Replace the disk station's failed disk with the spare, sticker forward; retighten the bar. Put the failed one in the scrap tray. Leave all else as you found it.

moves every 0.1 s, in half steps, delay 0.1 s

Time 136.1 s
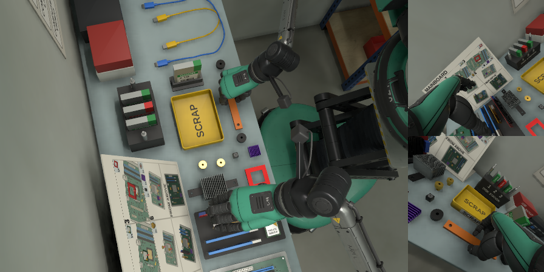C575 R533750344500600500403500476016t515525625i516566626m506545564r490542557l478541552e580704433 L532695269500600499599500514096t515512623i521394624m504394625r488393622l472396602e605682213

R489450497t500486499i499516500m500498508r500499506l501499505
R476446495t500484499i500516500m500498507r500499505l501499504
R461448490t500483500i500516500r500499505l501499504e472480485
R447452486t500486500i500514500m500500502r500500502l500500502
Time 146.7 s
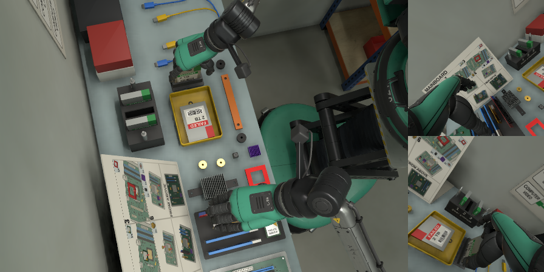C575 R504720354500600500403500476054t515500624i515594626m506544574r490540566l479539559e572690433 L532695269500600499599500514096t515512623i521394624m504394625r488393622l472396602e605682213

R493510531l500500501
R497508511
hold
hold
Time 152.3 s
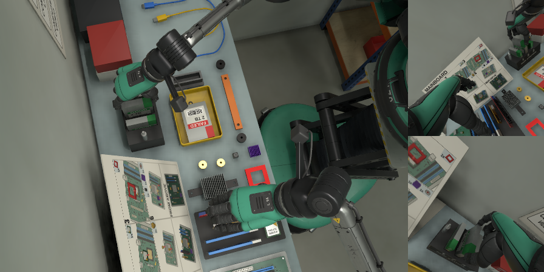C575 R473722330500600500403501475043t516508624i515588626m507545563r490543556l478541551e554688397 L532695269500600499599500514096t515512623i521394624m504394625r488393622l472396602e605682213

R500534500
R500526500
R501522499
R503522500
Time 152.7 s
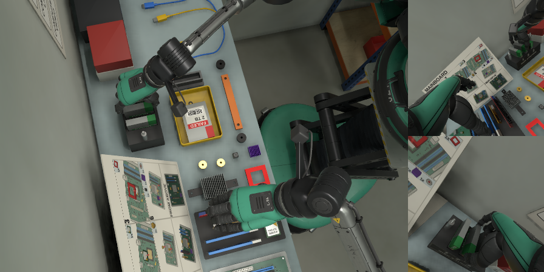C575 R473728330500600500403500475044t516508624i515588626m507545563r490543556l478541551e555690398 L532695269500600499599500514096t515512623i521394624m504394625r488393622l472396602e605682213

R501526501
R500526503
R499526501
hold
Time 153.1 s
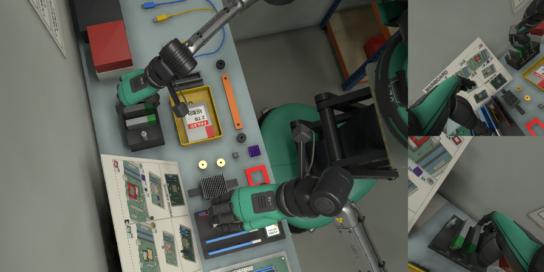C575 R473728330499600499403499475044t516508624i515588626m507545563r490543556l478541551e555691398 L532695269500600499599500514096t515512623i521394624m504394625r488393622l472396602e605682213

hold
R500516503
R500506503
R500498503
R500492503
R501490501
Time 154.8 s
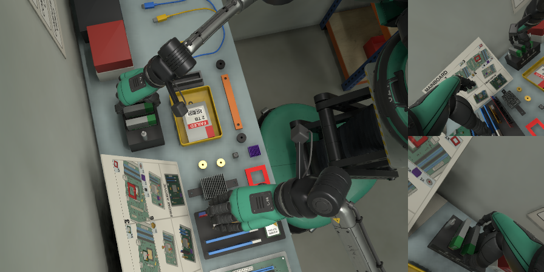C575 R473727330500600500403500475048t516504624i515591626m507545563r490543556l478541551e555690398 L532695269500600499599500514096t515512623i521394624m504394625r488393622l472396602e605682213

R501470499t499493500i500507500m500499506r500499502l500499504
R501464499t499495500i500504500m500500506r500498506l500499503
R501466499t499499501i500499500m500500506r500499504l501499506
R500478500t500501500i500497500m500500505r500499506
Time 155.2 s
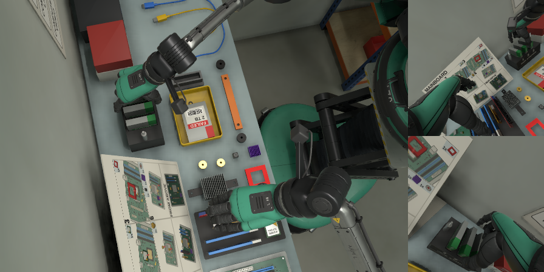C575 R473721330500600500403500475057t515498624i515597626m507544569r490541560l478540555e554688398 L532695269500600499599500514096t515512623i521394624m504394625r488393622l472396602e605682213

Rm500499504r500499505l501499504
Rt500501500r500499503
Rm500500501r500500502
R504500502t500503500i500498500
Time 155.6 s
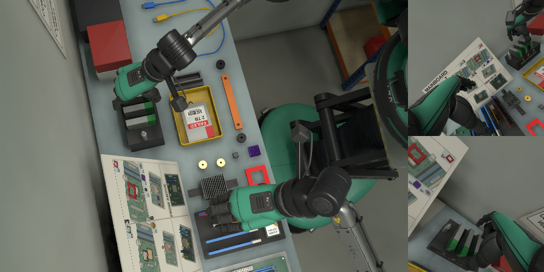C575 R473719330500600500403500475054t515499624i515594626m507543573r490540565l479539559e554687397 L532695269500600499599500514096t515512623i521394624m504394625r488393622l472396602e605682213

R525498507t500509500i500493500m500500501
R553496514t500512500i500489500e512506549
R581494520t500512500i500490500e521510567
R601496524t500511500i500490500e527512573
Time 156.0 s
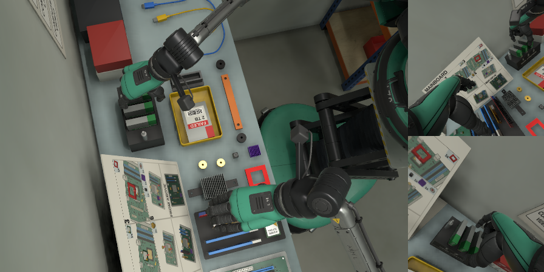C575 R480719332500600500403500475039t515510625i515585626m506543574r490540566l479539560e556689406 L532695269500600500599500514096t515512623i521394624m504394625r488393622l472396602e605682213

R611506526t500510500i500489500e532516574
R611522526499500499500t500509500i500489500e537520569
R607540524t500503499i500495499m500500499e540522564
R601552524t501516497i502483496m500500497r500500498l500501498
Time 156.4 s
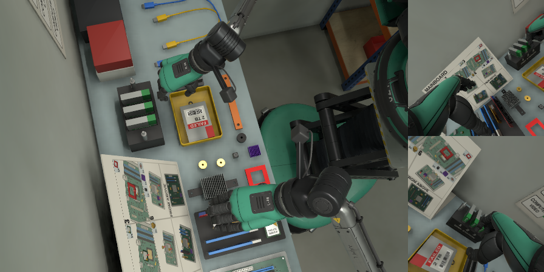C575 R502721337499600499403499475021t515522625i515572626m507543574r490540566l479539560e564693420 L532695269500600500599500514096t515512623i521394624m504394625r488393622l472396602e605682213

R600560523501502499500t500502500i500499500m499500500r499500500l500501500
R600560523t500508498i500491498m499500500r500500499l500500499
R597560522t499494501i498507501m500500502r500500501l500499501
R590558521i499505501
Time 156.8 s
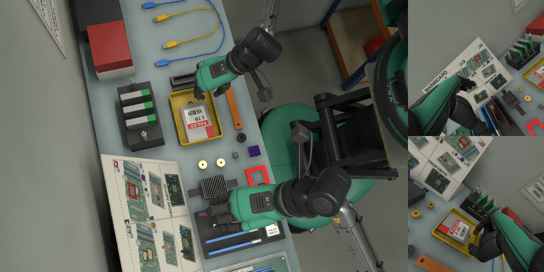C575 R522733342498600500403498476008t516530623i516563624m506543573r490540565l479539559e573697430 L532695269500600500599500514096t515512623i521394624m504394625r488393622l472396602e605682213

R565554514
R535546509
R514530503e508500509
Re501496504
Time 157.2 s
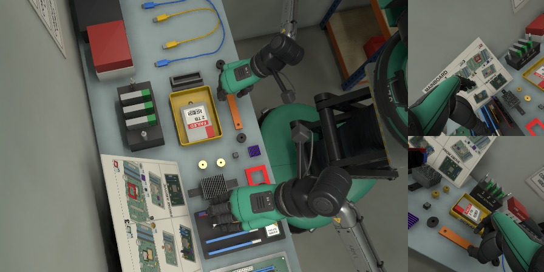C575 R533744345499600500403499476017t515524624i515569625m506543575r490540566l478539560e578700434 L532695269500600499599500514096t515512623i521394624m504394625r488393622l472396602e605682213

hold
hold
R501510501
R504522502
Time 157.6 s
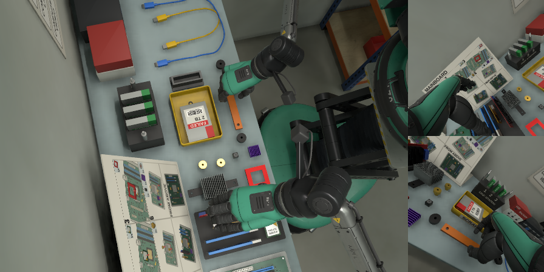C575 R534745345499600500403499476018t515524624i515569625m506543575r490540566l478539560e578700434 L532695269500600499599500514096t515512623i521394624m504394625r488393622l472396602e605682213

R504528502
R503524500
R500522500
R500518500499500501500
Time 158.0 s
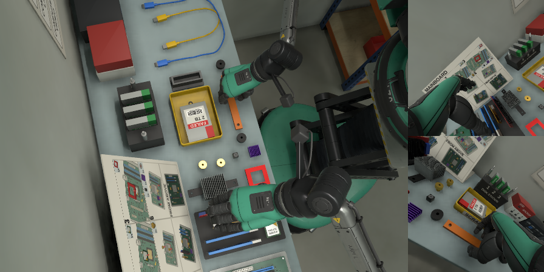C575 R534751345499600500403499476018t515524624i515569625m506543575r490540566l478539560e579701434 L532695269500600499599500514096t515512623i521394624m504394625r488393622l472396602e605682213

R500512500
Ri500501500
hold
hold
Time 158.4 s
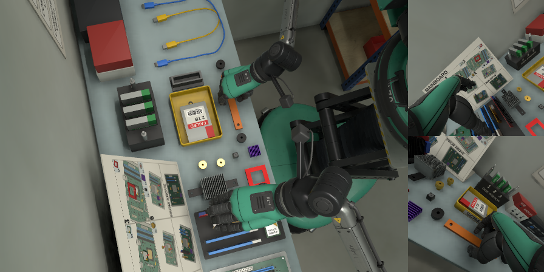C575 R534751345499600499403499476018t515524624i515569625m506543575r490540566l479539560e579702434 L532695269500600499599500514096t515512623i521394624m504394625r488393622l472396602e605682213

Rt501502500i500498500
Rt501504500i500496500
hold
Ri500495500
Rt500504500i500495500
Rt500504500i500495500
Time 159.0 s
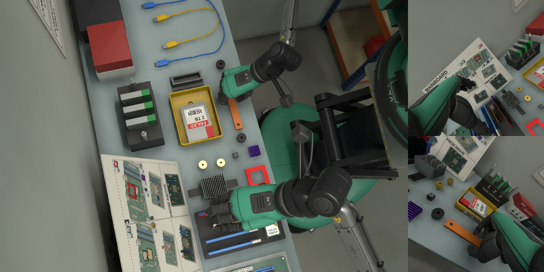C575 R534751345499600499403498476013t515526624i515565626m506543575r490540566l478539560e579702434 L532695269500600499599500514096t515512623i521394624m504394625r488393622l472396602e605682213

Rt500504500i500494500
Rt500505500i501494500
Rt500505500i501493500
Rt500501500i500496499
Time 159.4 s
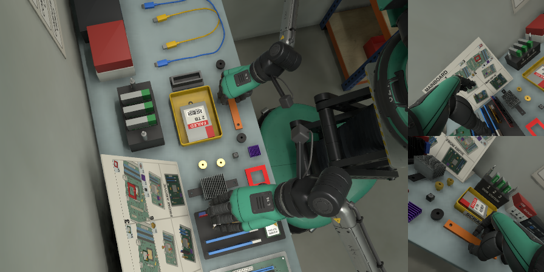C575 R534751344498600499403498476008t515529625i515561627m506543575r490540566l479539560e579702434 L532695269500600499599500514096t515512623i521394624m504394625r488393622l472396602e605682213

Rt500505498i501492497m500500499r500500499l500501499
Rt501510497i502488496m500500497r500500497l501501498
Rt501513496i502487495l501501497
R503502500m500500497r500500497
R501496501i502487496m500500497r500500497l500500498
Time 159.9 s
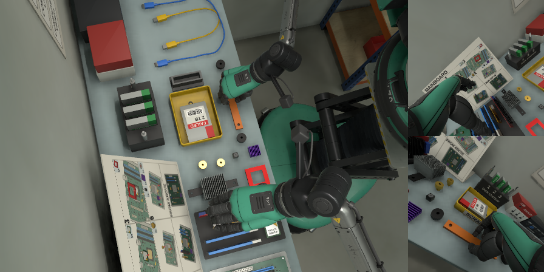C575 R534751345498600499403498476007t515530624i516560625m506543572r490540563l479540557e579702434 L532695269500600499599500514096t515512623i521394624m504394625r488393622l472396602e605682213

R500478500t501512497m500500497r500500497l500500498
R494458500
R472440493m500500497r500500497l501501498
R444434486
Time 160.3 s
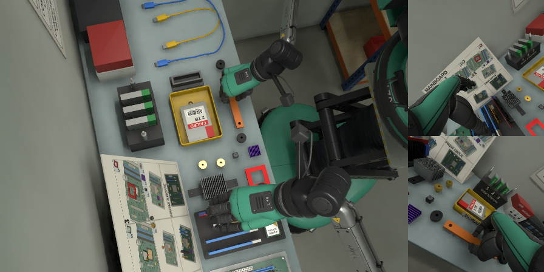C575 R533746345499600500403499476007t515529624i516559626m506544569r490540560l479540555e577700434 L532695269500600499599500514096t515512623i521394624m504394625r488393622l472396602e605682213

R420434478m500500497r500501497l500501498e455478466
R409438478501500499500
R403440478m500500497l500501498
R402440476
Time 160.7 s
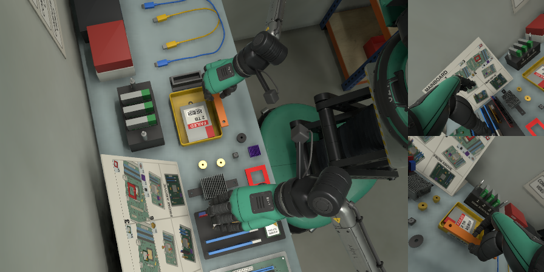C575 R517733340500600500403500476007t515529624i516559626m507544565r490541557l479541552e568696425 L532695269500600499599500514096t515512623i521394624m504394625r488393622l472396602e605682213

R403442475m500501498r499501499
R402442476
R400448477e461468440
R396454476t502513497r500502499
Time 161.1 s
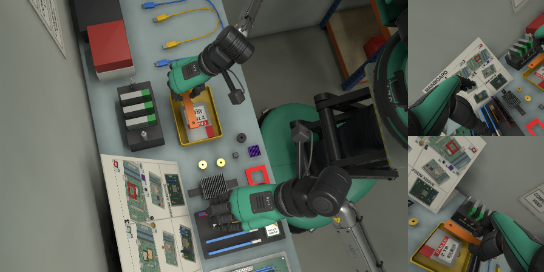C575 R497721335500600500403500476008t515529624i516559626m507545563r490542556l478542551e559691413 L532695269500600499599500514096t515512623i521394624m504394625r488393622l472396602e605682213

R396464476
R402476476500500500500
R426498481
R454516488
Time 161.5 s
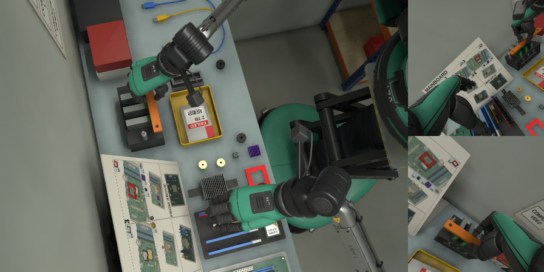C575 R476715330502600500403502476008t515530624i516559626m507545563r490543555l478542551e554685398 L532695269500600499599500514096t515512623i521394624m504394625r488393622l472396602e605682213

R479518498
hold
hold
hold
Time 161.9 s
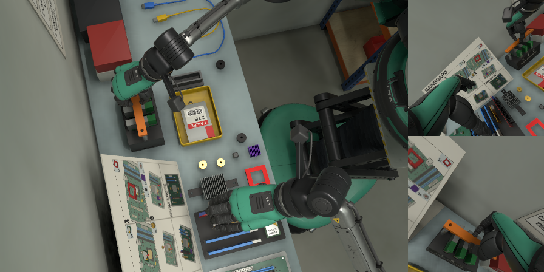C575 R472717330501600500403501476008t515529624i516559626m507545563r490543555l478542551e553686396 L532695269500600499599500514096t515512623i521394624m504394625r488393622l472396602e605682213

hold
R501502499
R503502500
R503504500
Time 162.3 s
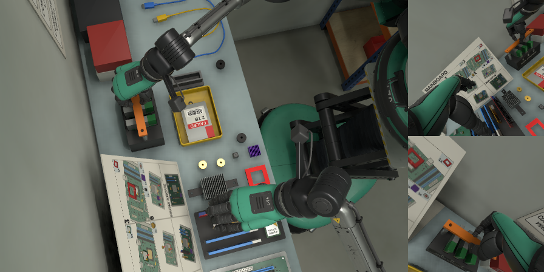C575 R472718329500600500403500476008t515529624i516559626m507545563r490543555l478542551e553686396 L532695269500600499599500514096t515512623i521394624m504394625r488393622l472396602e605682213

R501504501
R500506500
R500506500
R500506500
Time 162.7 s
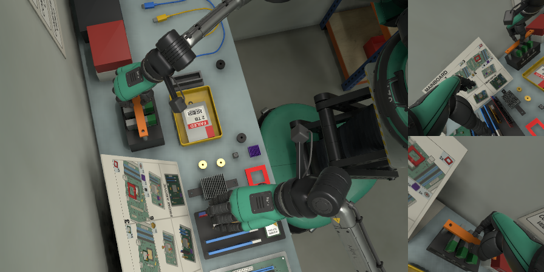C575 R472719330500600500403500476008t515529624i516559626m507545563r490543555l478542551e554687396 L532695269500600499599500514096t515512623i521394624m504394625r488393622l472396602e605682213

R501506501
R501506501
R500506500
R500506500
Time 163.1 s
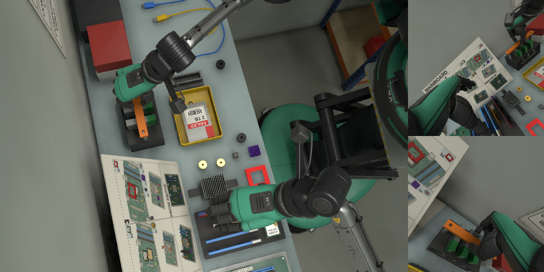C575 R472720330500600500403500476008t515529624i516559626m507545563r490543555l478542551e554687397 L532695269500600499599500514096t515512623i521394624m504394625r488393622l472396602e605682213

R500506500
R501506501
R500506500
R501506499
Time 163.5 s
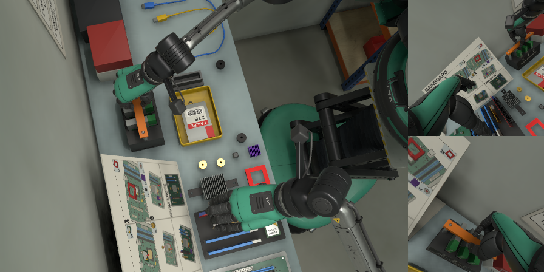C575 R472722330500600500403500476008t515529624i516559626m507545563r490543555l478542551e554688397 L532695269500600499599500514096t515512623i521394624m504394625r488393622l472396602e605682213

R501504499
hold
hold
hold
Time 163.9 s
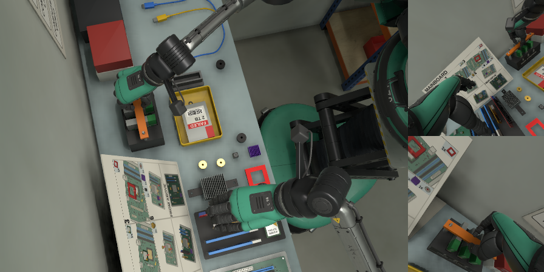C575 R472723330500600500403500476008t515529624i516559626m507545563r490543555l478542551e554688397 L532695269500600499599500514096t515512623i521394624m504394625r488393622l472396602e605682213

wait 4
Rt500507498i501494498
R501500501t499500500i500499500
Rt500499500i500501500
R500498500t501498500i500501500
R500496500t501498500i500502500
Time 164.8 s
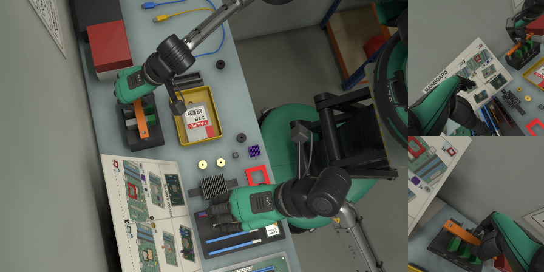C575 R473723330500600500403500476010t515528625i515561626m507545563r490543555l478542551e554689397 L532695269500600499599500514096t515512623i521394624m504394625r488393622l472396602e605682213

R500490500t500498500i499503500
R500478500t500493500i500510500m500498503r500498504l500499503
R506466500t500492500i500511500m500497505
R528464496t500495500i500508499m500499507r500498507l501498506e499486517
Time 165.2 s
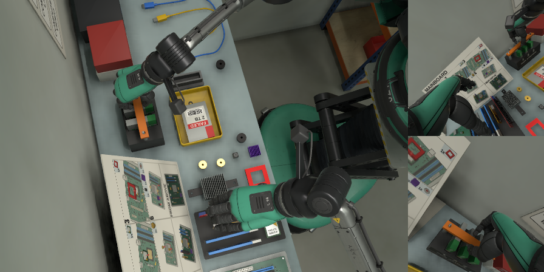C575 R472720330500600500403500476018t515523625i515568626m507543565r490542558l478541553e554687397 L532695269500600499599500514096t515512623i521394624m504394625r488393622l472396602e605682213

R554472491t500499500m500500506r500500504l500499503e504494528
R578488488m500501505r500500504l500500503e510508537
R594504484m500501504l500500502e514518539
R601524483r500500502e516524535
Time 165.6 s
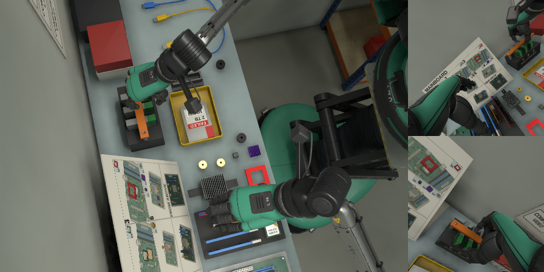C575 R482715328500600500403500476023t515520625i515573625m507543572r490541563l478540557e555687402 L532695269500600499599500514096t515512623i521394624m504394625r488393622l472396602e605682213

R601536483r500500502
R598544483l500500501
R598546483r500499501
R598546483l501499501
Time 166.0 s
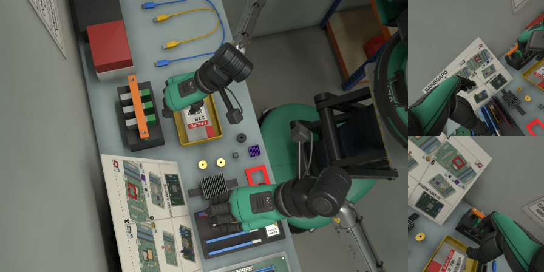C575 R505723324500600500403500476023t515520625i515573625m507544574r490541566l478540559e559694409 L532695269500600499599500514096t515512623i521394624m504394625r488393622l472396602e605682213

R597546484
R596546483e511524506
R596546483
R591544484
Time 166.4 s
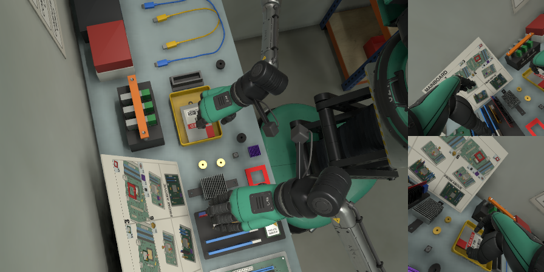C575 R524732321500600500403500476023t515520625i515573625m507544574r490540566l479539560e562700410 L532695269500600499599500514096t515512623i521394624m504394625r488393622l472396602e605682213

R584542485
R560542491
R533540494
R511526498
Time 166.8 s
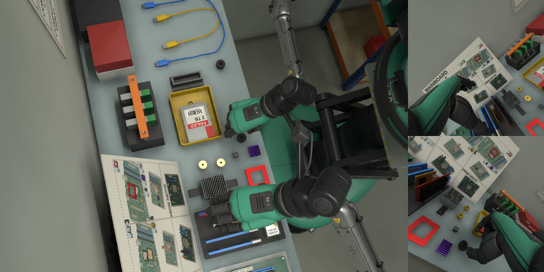C575 R539741318500600500403500476023t515520625i515573625m507544574r490540566l479539560e564705409 L532695269500600499599500514096t515512623i521394624m504394625r488393622l472396602e605682213

R503510500
hold
hold
R503508500
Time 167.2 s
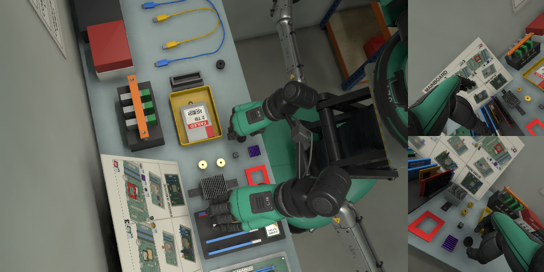C575 R540744318500600500403500476023t515520625i515573625m507544574r490540566l479539560e564706409 L532695269500600499599500514096t515512623i521394624m504394625r488393622l472396602e605682213

R503518500
R503524500
R501520501
R501518501e501500504
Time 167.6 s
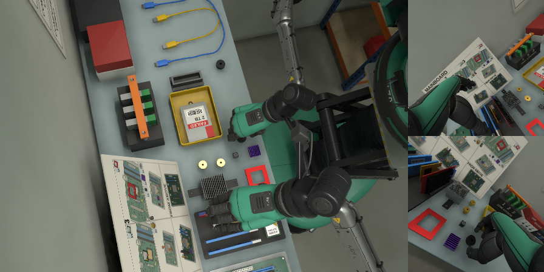C575 R540748318500600500403500476023t515520625i515573625m507544574r490540566l479539560e565708409 L532695269500600499599500514096t515512623i521394624m504394625r488393622l472396602e605682213

R500516500
R500510500
hold
hold
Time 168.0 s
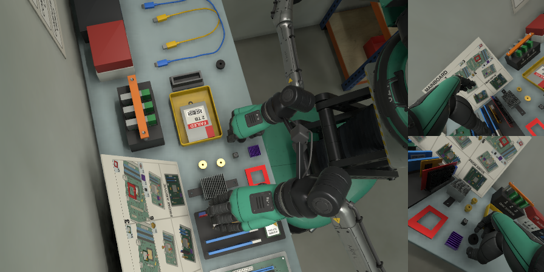C575 R541750318500600500403500476023t515520625i515573625m507544574r490540566l479539560e566708410 L532695269500600499599500514096t515512623i521394624m504394625r488393622l472396602e605682213

hold
Rt500506500i500496500
hold
Rt500505500i500496500
Rt500505500i500496500
Rt500505500i500496500
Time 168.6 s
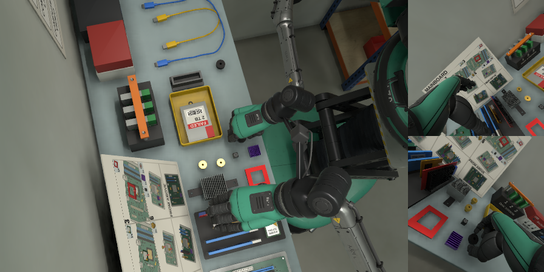C575 R540750318500600500403500476015t516526625i515569625m507544574r490540566l479539560e566708410 L532695269500600499599500514096t515512623i521394624m504394625r488393622l472396602e605682213

Rt500505500i500496500
Rt499502500i500496500
Rt500503499
Rt500508497i501493498m500500497r500500498l500501498
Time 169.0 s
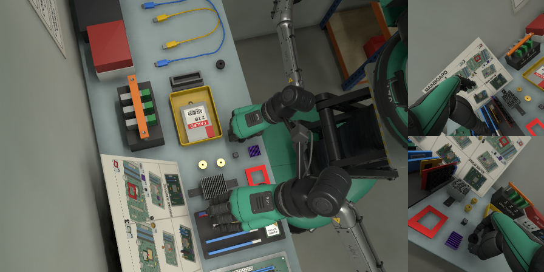C575 R540750318500600500403500476011t515529625i515567626m507544574r490540566l479539560e566708410 L532695269500600499599500514096t515512623i521394624m504394625r488393622l472396602e605682213

Rt501512496i502489497r500500497l501500497
R499488499m500500497r500500497l501500497
R496468498t501511497i501489497m500500497r500500497l501500497
R479450498500496500500m500500497r500500497
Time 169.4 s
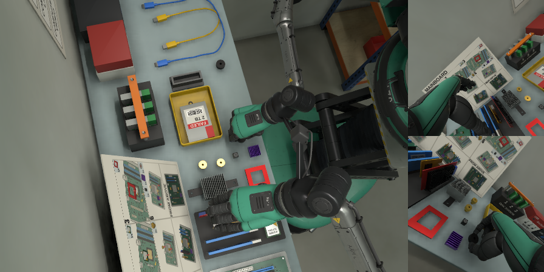C575 R540748318500600500403500476009t515531624i516566625m507544571r490540563l479539556e565707409 L532695269500600499599500514096t515512623i521394624m504394625r488393622l472396602e605682213

R449442495500492500500m500500497r500500497l500500498
R421438494500490500500
R407440493500488500500m500500497r500501497l500500498e478458493
R403442495500488500500
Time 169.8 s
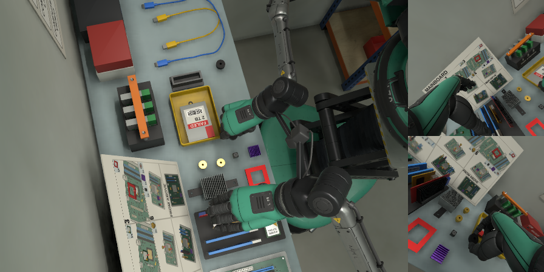C575 R529737317500600500404501471009t515531624i515566625m507544567r490540560l479539554e561700408 L532695269500600499599500514096t515512623i521394624m504394625r488393622l472396602e605682213

R401440493499488501500m500500497r500501498l500501498
R404442493499488501500
R404442493499488501500m500501498r499501499l500501499
R403444492499488501500
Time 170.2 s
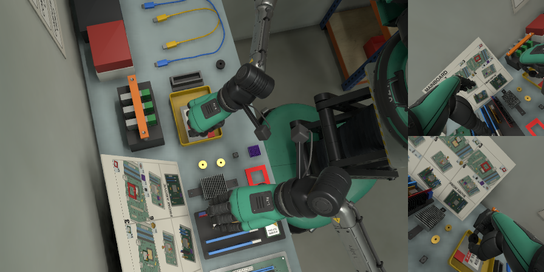C575 R509725316501600500407501462009t515531624i515566625m507544564r490541557l479540552e557693404 L532695269500600499599500514096t515512623i521394624m504394625r488393622l472396602e605682213

R403444492499486501500
R400452492499486501500r500501499l500501499e481458455
R397464492500488503500
R413486494500492503500
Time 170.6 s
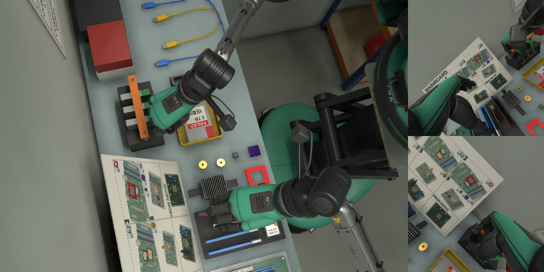C575 R488714314501600500411501453010t515531624i515566625m507545563r490542556l478541551e553685394 L532695269500600499599500514096t515512623i521394624m504394625r488393622l472396602e605682213

R442512496500494503500
R469522499
hold
R499504501500500500500
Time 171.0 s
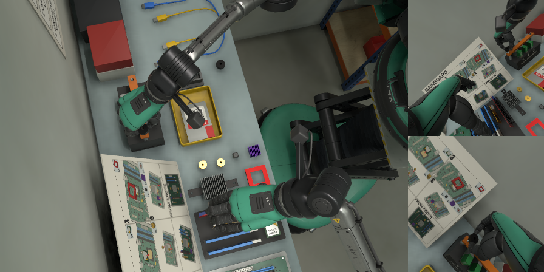C575 R477715313500600500413500450010t515531624i515566625m507545563r490542556l478542551e552684388 L532695269500600499599500514096t515512623i521394624m504394625r488393622l472396602e605682213

R501500501500500500500
hold
R501502499
R503506500
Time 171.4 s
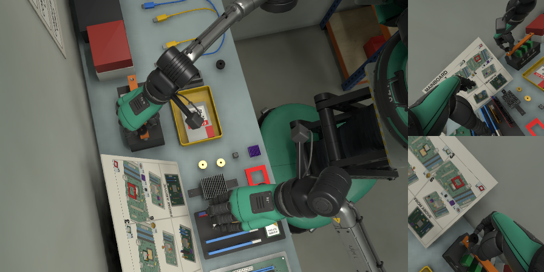C575 R477716313500600500413500450010t515531624i515566625m507545563r490542556l478542551e552684389 L532695269500600499599500514096t515512623i521394624m504394625r488393622l472396602e605682213

R504508502
R503508500
R500508500
R500508500
